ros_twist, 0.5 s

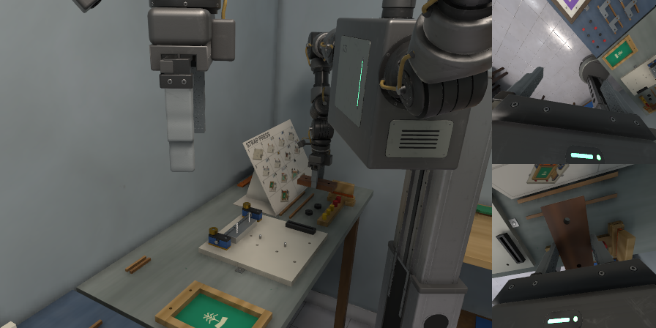R 71 -498 118, 0 0 -100, -52 -86 0, 57. L 427 477 587, 0 0 -100, 0 -100 0, 110. Base. Camera 381 856 703, -3 -93 -36, -100 2 2

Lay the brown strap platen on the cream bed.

right_twist: {linear: {x: 0.146, y: 0.212, z: -0.030}, angular: {x: 0.00, y: 0.00, z: 0.00}}
right_gripper: {position: 0.048}
left_twist: {linear: {x: 0.000, y: 0.000, z: 0.000}, angular: {x: 0.00, y: 0.00, z: 0.00}}
left_gripper: {position: 0.110}
cmd_vel: {linear: {x: 0.000, y: 0.000}, angular: {z: 0.000}}
